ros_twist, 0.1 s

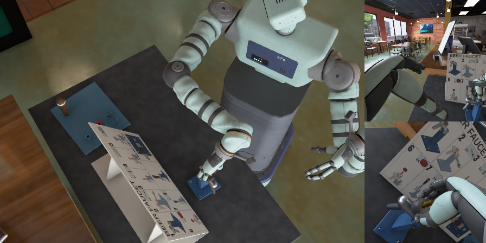R 575 13 143, 0 -1 -100, 89 -45 1, 24, tips 8 21 104, 21 58 105, 4 57 105. L 457 268 331, 29 -73 -62, -95 -16 -26, 81, tips 13 10 103, 18 -89 104, 3 -89 105. Base. Camera 1080 175 1522, -41 -22 -89, -50 86 2

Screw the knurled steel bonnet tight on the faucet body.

right_twist: {linear: {x: 0.000, y: 0.004, z: 0.002}, angular: {x: 0.00, y: 0.00, z: 0.68}}
right_gripper: {position: 0.027}
right_thumb: {thumb_x: -0.006, thumb_y: -0.018, thumb_z: -0.001}
right_index: {index_x: -0.007, index_y: 0.016, index_z: 0.001}
right_middle: {middle_x: 0.000, middle_y: 0.000, middle_z: 0.000}
left_twist: {linear: {x: 0.000, y: 0.000, z: 0.000}, angular: {x: 0.00, y: 0.00, z: 0.00}}
left_gripper: {position: 0.081}
left_thumb: {thumb_x: 0.000, thumb_y: 0.000, thumb_z: 0.000}
left_index: {index_x: 0.000, index_y: 0.000, index_z: 0.000}
left_middle: {middle_x: 0.000, middle_y: 0.000, middle_z: 0.000}
cmd_vel: {linear: {x: 0.000, y: 0.000}, angular: {z: 0.00}}
